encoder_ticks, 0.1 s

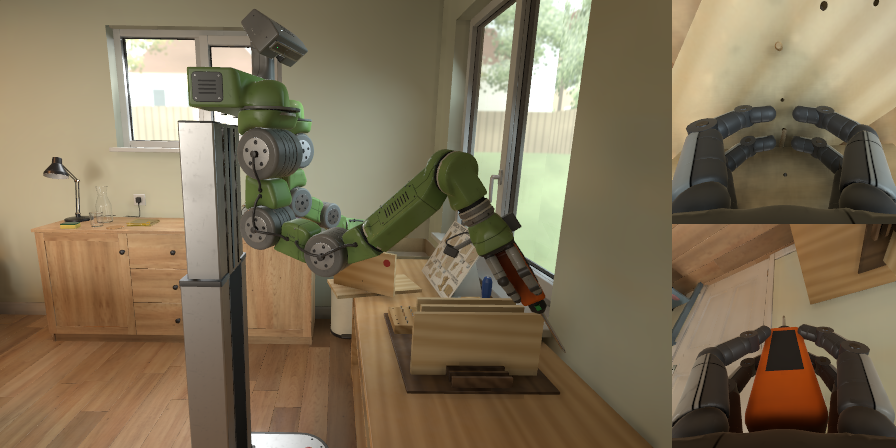R joints 25 -3 67 70 46 -123 -51, 582 -419 1106, 54 -20 -82, 34 94 0, 28, tips 18 -21 144, 18 23 145, -18 27 146, -18 -24 145. L joints 48 1 54 23 29 -95 125, 380 530 752, -1 -2 -100, 81 -58 0, 16, tips 19 16 130, 18 -16 130, -18 -16 130, -18 16 130. Torso joints 751. Base. Camera 235 -1094 1362, 0 98 -20, 100 0 1
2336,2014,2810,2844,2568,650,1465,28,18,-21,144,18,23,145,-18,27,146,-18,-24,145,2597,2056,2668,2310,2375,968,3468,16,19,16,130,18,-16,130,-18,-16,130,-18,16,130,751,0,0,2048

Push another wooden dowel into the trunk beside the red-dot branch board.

2336,2013,2812,2844,2569,649,1466,14,18,14,125,21,-26,112,-15,-25,115,-15,25,114,2598,2061,2656,2309,2372,980,3457,16,19,15,130,18,-16,130,-18,-16,130,-18,16,130,751,0,0,2048
